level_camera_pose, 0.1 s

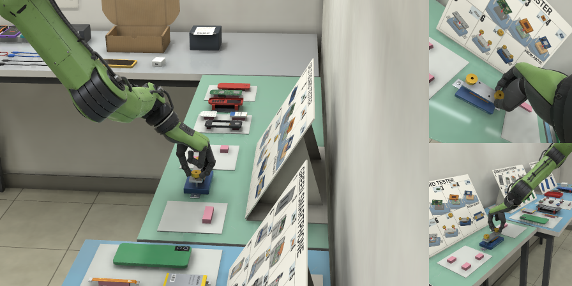R -62 811 1594, 3 100 0, 99 -3 -13, 19, tips 13 29 124, 24 62 126, 6 64 125, -10 43 57. Base. Camera 869, -1 42 91, 100 2 0
R485703649503600500599497487019t500500500i500500500m500500500r500500500 B500500500

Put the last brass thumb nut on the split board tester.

R485703649503600500599497487004t503509498i499494498m500496499r500500499
